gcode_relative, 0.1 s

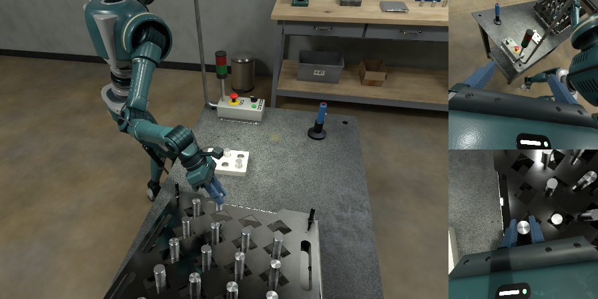R -50 -795 176, 22 -53 -82, -69 -68 26, 24. L 440 71 488, -20 -77 -61, -98 16 12, 110. Base. Camera -307 -1220 827, 40 61 -68, 81 -59 -5

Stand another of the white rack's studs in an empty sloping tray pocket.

T1 G91 G1 X0.7 Y-2.9 Z-6.2 A0.0 B0.0 C0.0 S0.0
